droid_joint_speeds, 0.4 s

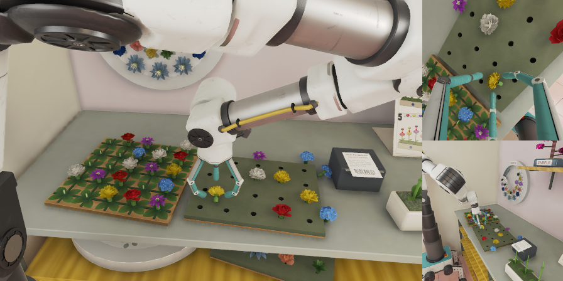R joints 62 69 -111 128 31 -59 -102, 422 -287 52, 27 0 -96, -96 -5 -27, 55, tips 0 -34 200, 29 17 199, -29 17 199. Torso joints 459. Base. Camera -250 -329 604, 85 7 -52, 9 -100 1

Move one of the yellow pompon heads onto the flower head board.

[0.35, -0.08, 0.11, -0.05, 0.93, -0.29, 0.04, 0.68, 0.000, 0.000, 0.000, 0.000, 0.000, 0.000, 0.000, 0.000, 0.000, 0.003, 0.000, 0.000, 0.000]
